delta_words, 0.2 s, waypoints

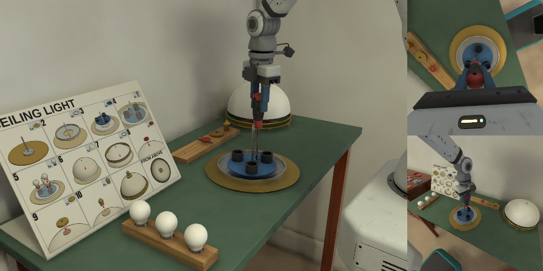R 154 306 1000, 0 100 0, 48 0 -88, 31. Base. Camera 497, 0 37 93, 100 1 0

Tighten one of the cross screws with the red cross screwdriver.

R right 1 down 5 near 1 cw 29 close 10 B500500500
